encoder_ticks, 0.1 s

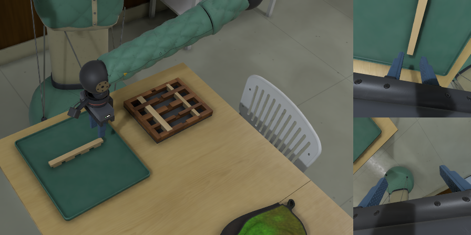R joints 123 69 -99 121 -69 103 -127, 591 -375 312, 0 0 -100, 0 -100 0, 110. L joints 108 25 -112 103 103 -73 8, 739 -6 75, 0 1 -100, -90 -43 0, 34. Torso joints 483. Camera 1646 -98 1120, -64 24 -73, 22 97 12
3447,2838,927,3422,1265,3221,602,110,3281,2336,771,3223,3221,1215,2139,34,483

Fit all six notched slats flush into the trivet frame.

3447,2837,927,3423,1266,3221,604,110,3274,2316,773,3196,3224,1223,2127,34,483
